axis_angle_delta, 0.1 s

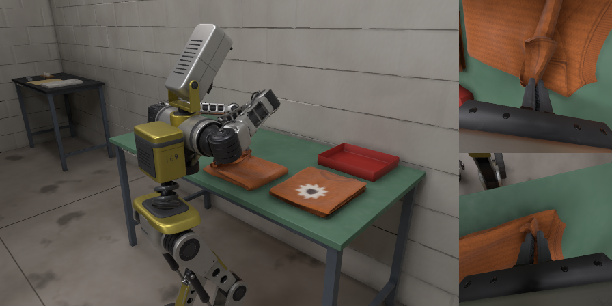R 311 205 868, -4 31 -95, -11 94 31, 8. L 519 240 868, 5 -42 -91, -11 90 -42, 3. Base. Camera -564 -1053 1506, 56 74 -36, 79 -61 -2

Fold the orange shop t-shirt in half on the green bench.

right position: -0.1 1.1 -1.1; rotation: 0.98 0.22 0.00 3.3; gripper: 0.7
left position: -0.1 1.1 -1.1; rotation: 0.54 0.43 0.73 0.1; gripper: 0.2
base: 0.0 0.0 0.0
